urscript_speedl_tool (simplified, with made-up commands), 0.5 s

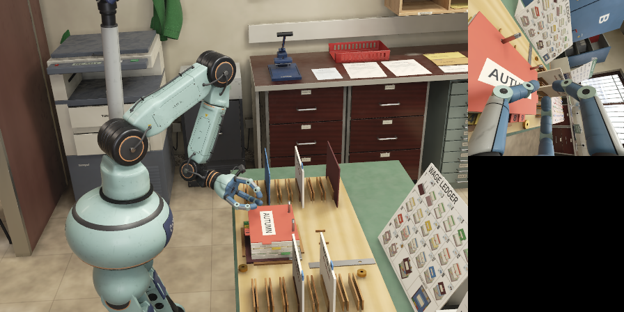R 22 898 1522, 81 20 -55, -30 -66 -69, 25, tips 0 -21 147, 17 10 146, -18 10 146. Base. Camera 1058, -2 44 90, 100 5 0

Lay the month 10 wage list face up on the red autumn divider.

speedl(in_tool([0.054, 0.065, 0.204, 0.62, -0.22, -0.05]), a=5)
rq_move(210)
set_thumb([0.000, 0.000, 0.000])
set_index([0.000, 0.000, 0.000])
set_middle([0.000, 0.000, 0.000])
set_base([0.000, 0.000, 0.000])
